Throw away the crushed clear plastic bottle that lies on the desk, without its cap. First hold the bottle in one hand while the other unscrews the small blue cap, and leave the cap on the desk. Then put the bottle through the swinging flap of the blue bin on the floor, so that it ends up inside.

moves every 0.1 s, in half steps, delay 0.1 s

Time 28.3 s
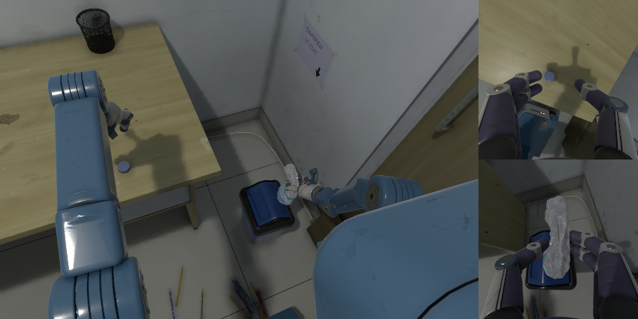C557 R578762395465568565593518531029t500477645i512523646m488523646e602647322 L445651358491594532566481573050t500534646i512467646m488467646e477598259

R491566490
R489570490
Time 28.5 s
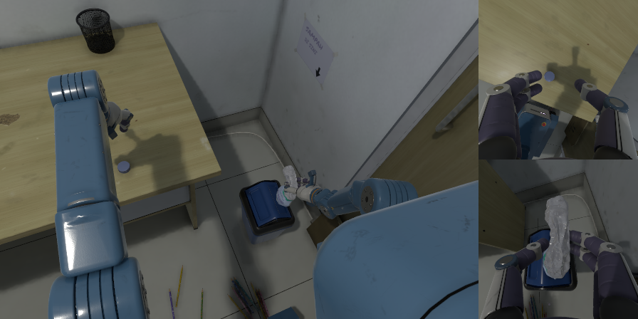C557 R578766395465568565593518532029t500477645i512523646m488523646e600651322 L445651358491594532566481573050t500534646i512467646m488467646e477598259

R489572489
R489572489
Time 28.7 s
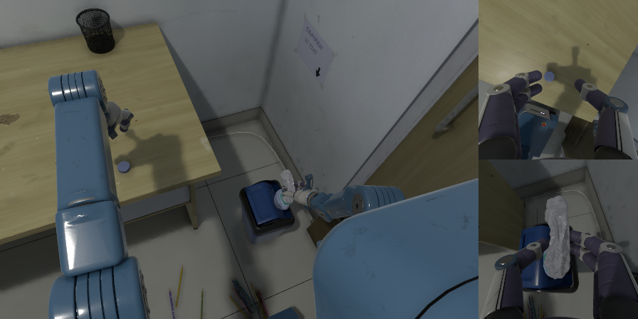C557 R577774394465568564593518532029t500477645i512523646m488523646e597659322 L445651358491594532566481573050t500534646i512467646m488467646e477598259

R491566490
R491562490
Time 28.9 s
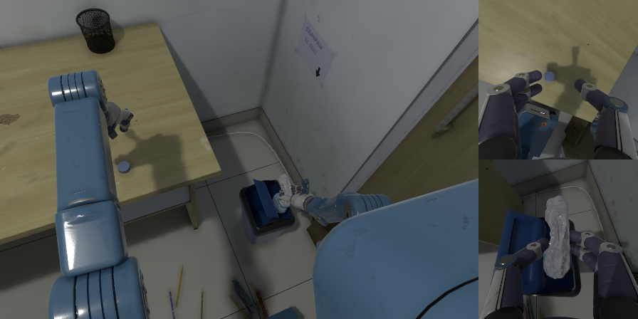C557 R575782394465568564593518532029t500477645i512523646m488523646e595667320 L445651358491594532566481573050t500534646i512467646m488467646e477598259

R492550492
R495540489
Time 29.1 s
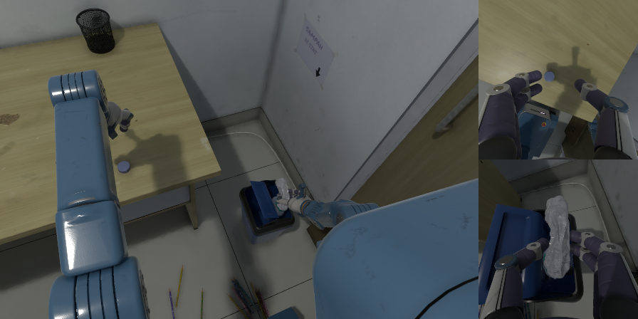C557 R575789394465568564593518532029t500477645i512523646m488523646e593675317 L445651358491594532566481573050t500534646i512467646m488467646e477598259

R496520491
hold
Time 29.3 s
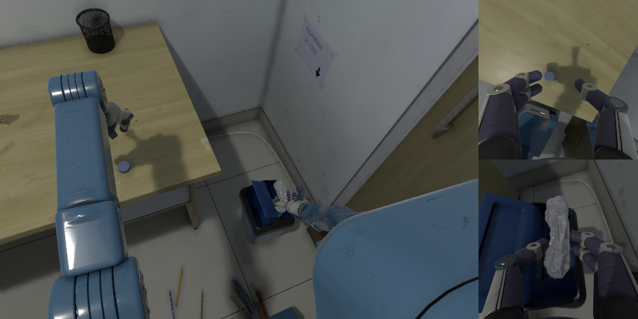C557 R574794393465568564593518532029t500477645i512523646m488523646e593682315 L445651358491594532566481573050t500534646i512467646m488467646e477598259

R500494492500500500500
R502492491
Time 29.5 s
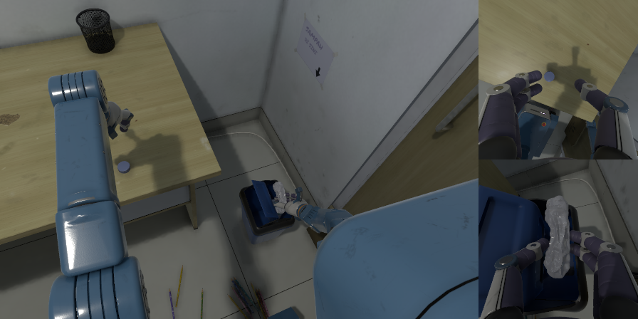C557 R574795393465568564593518532029t500477645i512523646m488523646e592684314 L445651358491594532566481573050t500534646i512467646m488467646e477598259

hold
hold
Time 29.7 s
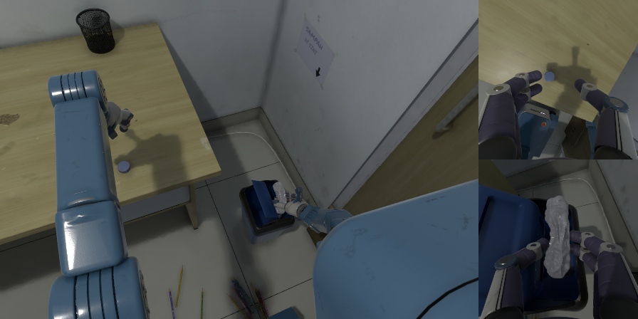C557 R574795393465568564593518532029t500477645i512523646m488523646e593684314 L445651358491594532566481573050t500534646i512467646m488467646e477598259

Rt500508498i500493498
Rt500504499i500497499m500496499
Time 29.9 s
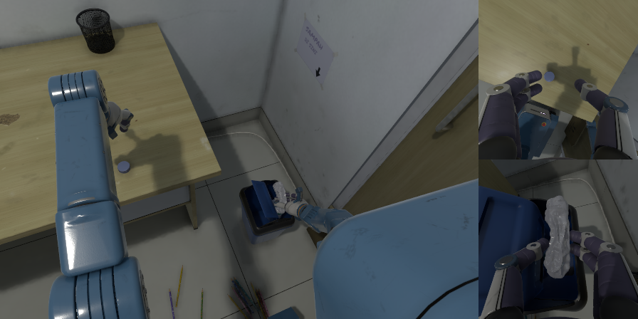C557 R574795393465568564593518532029t500477645i512523646m488523646e593684314 L445651358491594532566481573050t500534646i512467646m488467646e477598259

R498494492t500499500i500501500m500501500
Rt500498500i500502500m500503500
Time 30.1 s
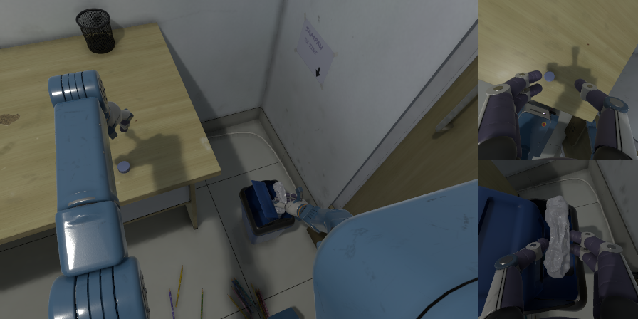C557 R574795393465568564593518532029t500477645i512523646m488523646e593684314 L445651358491594532566481573050t500534646i512467646m488467646e477598259

R499492490t500496500i500504500m500504500
Rt500491500i500509500m500508500
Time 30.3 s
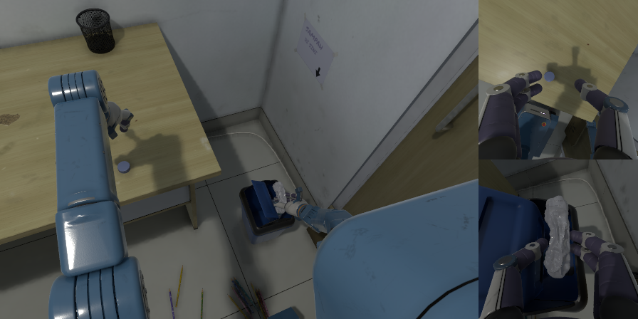C557 R574795394465568564593518532033t500475645i512524646m488525646e593684314 L445651358491594532566481573050t500534646i512467646m488467646e477598259

R501486489
R504470493i500505500
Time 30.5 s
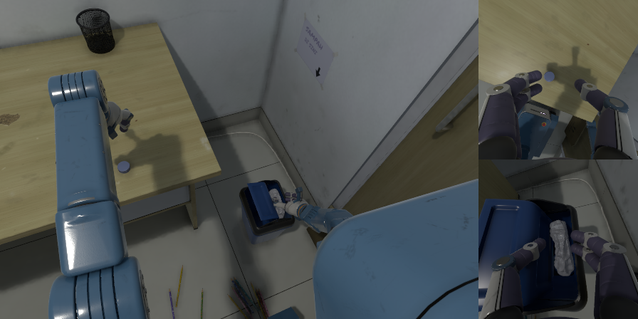C557 R574795393465568564593518532042t500470645i512529646m488529646e593684314 L445651358491594532566481573050t500534646i512467646m488467646e477598259

R507448496i500502501
R508424500
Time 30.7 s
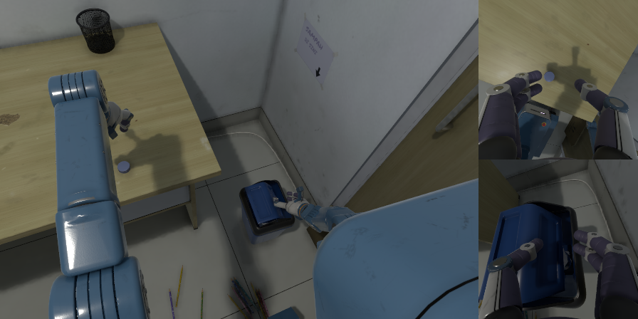C557 R574792394465568564593518532048t500467645i512532646m488532646e593681315 L445651358491594532566481573050t500534646i512467646m488467646e477598259

R508414498
R510410499
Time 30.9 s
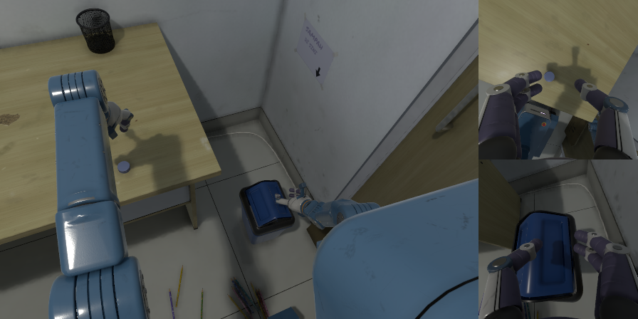C557 R575784394465568564593518532049t500467645i512533647m488532646e594673318 L445651358491594532566481573050t500534646i512467646m488467646e477598259

R510416499
R510424499
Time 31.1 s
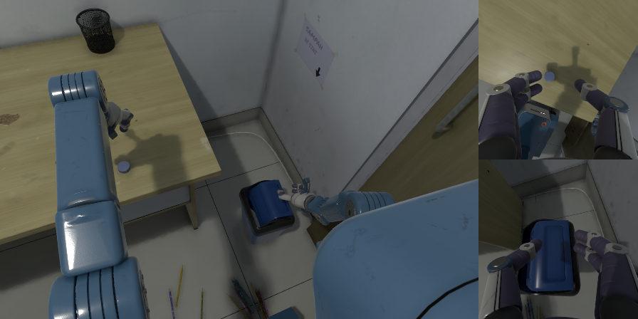C557 R576775394465568564593518532049t500467645i512533647m488532646e596663321 L445651358491594532566481573050t500534646i512467646m488467646e477598259

R510436497
R505460497 L504500491
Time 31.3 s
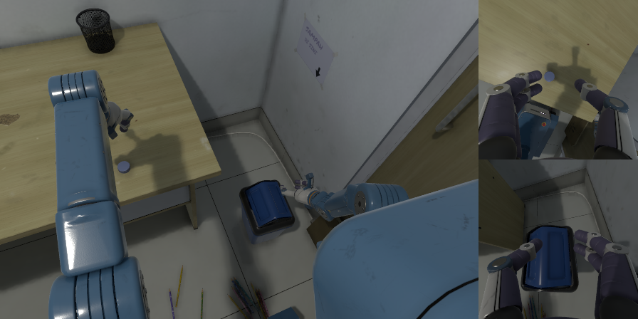C557 R577768395465568564593518532049t500467645i512533647m488532646e599655322 L445651358491594532566481573050t500534646i512467646m488467646e477598259

hold
hold
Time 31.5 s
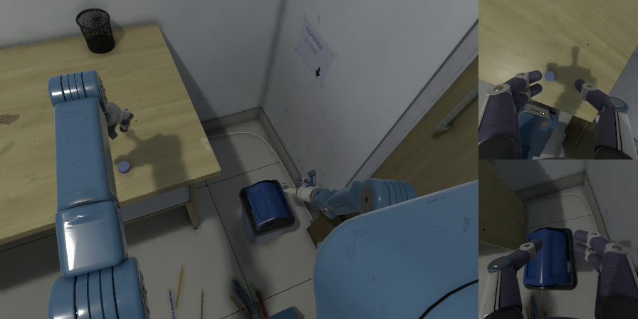C557 R578765395465568564593518532049t500467645i512533647m488532646e601650322 L445651358491594532566481573050t500534646i512467646m488467646e477598259

hold
hold
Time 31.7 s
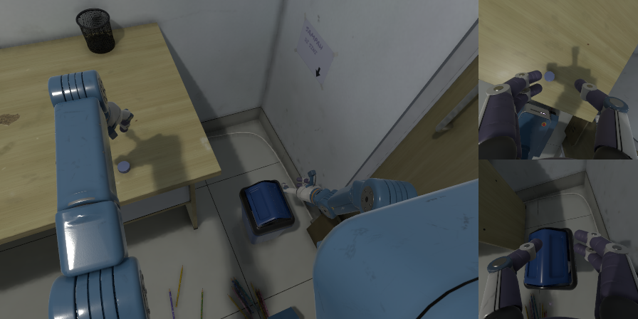C557 R578765395465568564593518532049t500467645i512533647m488532646e601650322 L445651358491594532566481573050t500534646i512467646m488467646e477598259

R499496496
R499496498
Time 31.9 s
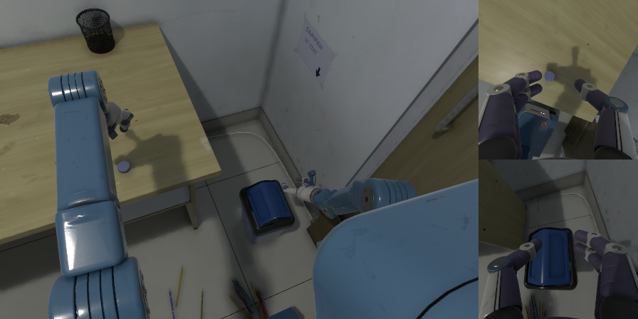C557 R578765395465568564593518532049t500467645i512533647m488532646e601650322 L445651358491594532566481573050t500534646i512467646m488467646e477598259

hold
hold
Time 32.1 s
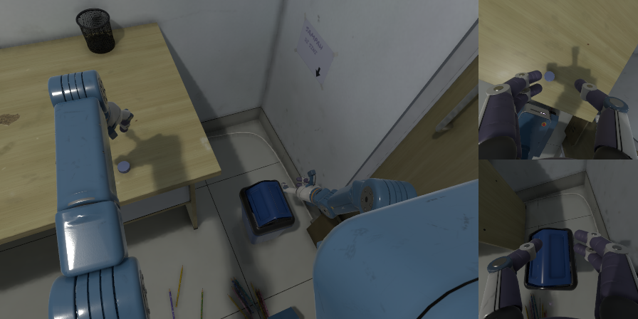C557 R578765395465568564593518532049t500467645i512533647m488532646e601650322 L445651358491594532566481573050t500534646i512467646m488467646e477598259

hold
hold
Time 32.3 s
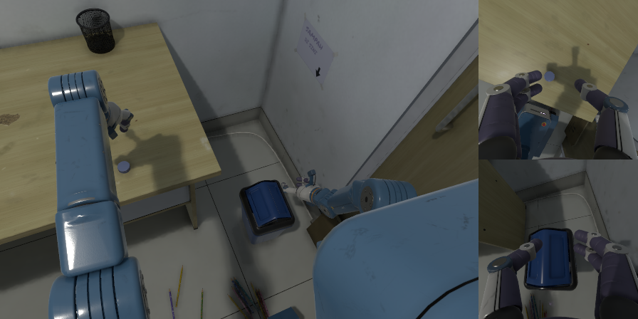C557 R578765395465568564593518532049t500467645i512533647m488532646e601650322 L445651358491594532566481573050t500534646i512467646m488467646e477598259

hold
hold
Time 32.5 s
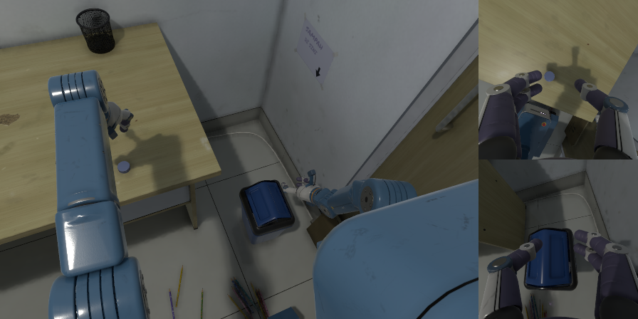C557 R578765395465568564593518532049t500467645i512533647m488532646e601650322 L445651358491594532566481573050t500534646i512467646m488467646e477598259

hold
hold
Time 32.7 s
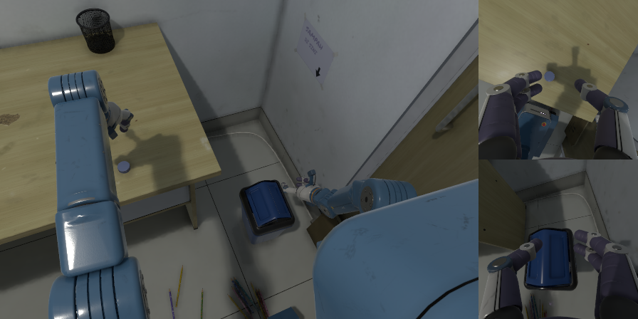C557 R578765395465568564593518532049t500467645i512533647m488532646e601650322 L445651358491594532566481573050t500534646i512467646m488467646e477598259

hold
hold
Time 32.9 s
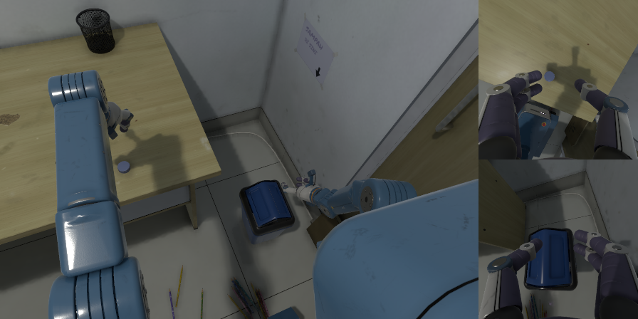C557 R578765395465568564593518532049t500467645i512533647m488532646e601650322 L445651358491594532566481573050t500534646i512467646m488467646e477598259

hold
hold
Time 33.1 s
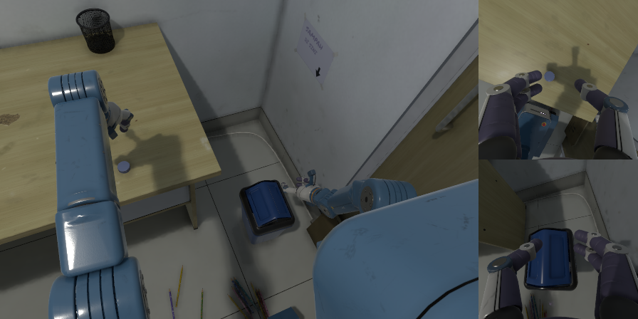C557 R578765395465568564593518532049t500467645i512533647m488532646e601650322 L445651358491594532566481573050t500534646i512467646m488467646e477598259

hold
hold
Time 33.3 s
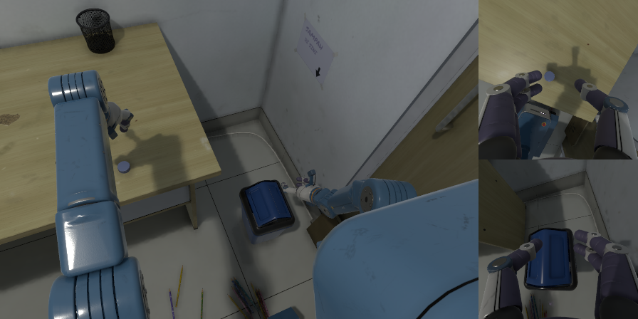C557 R578765395465568564593518532049t500467645i512533647m488532646e601650322 L445651358491594532566481573050t500534646i512467646m488467646e477598259

hold
hold
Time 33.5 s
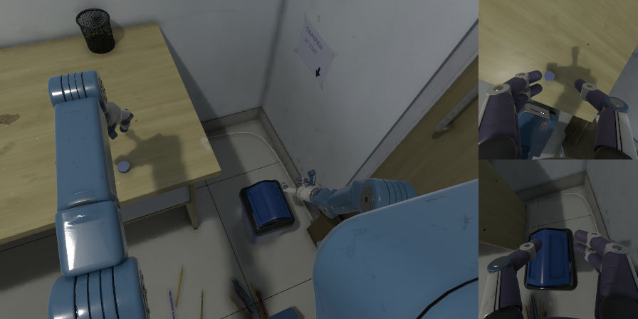C557 R578765395465568564593518532049t500467645i512533647m488532646e601650322 L445651358491594532566481573050t500534646i512467646m488467646e477598259

done
